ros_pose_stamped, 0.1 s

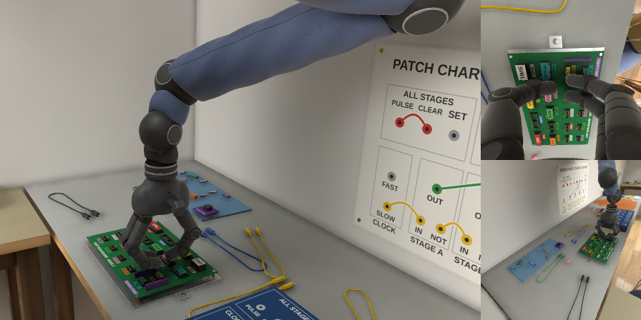R 410 -343 44, 0 0 -100, -66 75 0, 13, tips 0 -18 159, 15 17 160, -15 17 160. Camera -346 -635 507, 94 18 -30, 20 -98 4
pose: {position: {x: 0.4099, y: -0.3427, z: 0.0435}, orientation: {x: -0.355, y: 0.935, z: 0.000, w: 0.000}}
gripper: {position: 0.0132}
thumb: {thumb_x: 0.0000, thumb_y: -0.0185, thumb_z: 0.1588}
index: {index_x: 0.0152, index_y: 0.0172, index_z: 0.1603}
middle: {middle_x: -0.0152, middle_y: 0.0172, middle_z: 0.1602}

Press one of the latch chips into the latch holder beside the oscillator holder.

pose: {position: {x: 0.4645, y: -0.3403, z: 0.0495}, orientation: {x: -0.262, y: 0.965, z: 0.000, w: 0.000}}
gripper: {position: 0.0131}
thumb: {thumb_x: 0.0000, thumb_y: -0.0185, thumb_z: 0.1589}
index: {index_x: 0.0152, index_y: 0.0168, index_z: 0.1606}
middle: {middle_x: -0.0152, middle_y: 0.0167, middle_z: 0.1604}
